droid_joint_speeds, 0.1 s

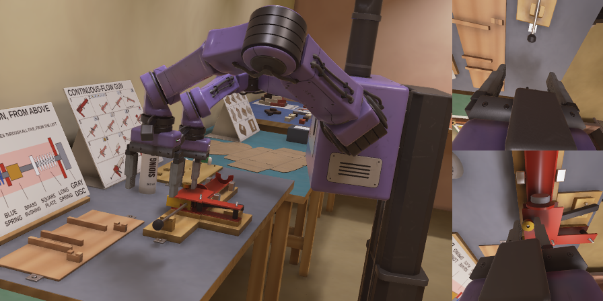R joints 96 38 76 113 -62 -94 -164, 430 -93 78, 0 0 -100, -100 5 0, 29. L joints 135 44 41 114 -43 -78 -29, 461 210 145, 0 -1 -100, -98 19 0, 87. Torso joints 767. Base. Camera 228 1367 492, 7 -98 -21, -99 -10 12

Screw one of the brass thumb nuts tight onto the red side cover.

[-0.01, 0.03, 0.01, 0.01, -0.03, 0.02, -0.06, 0.80, -0.01, -0.01, 0.00, -0.01, 0.00, 0.00, 0.00, 0.07, 0.000, 0.000, 0.000, 0.00]
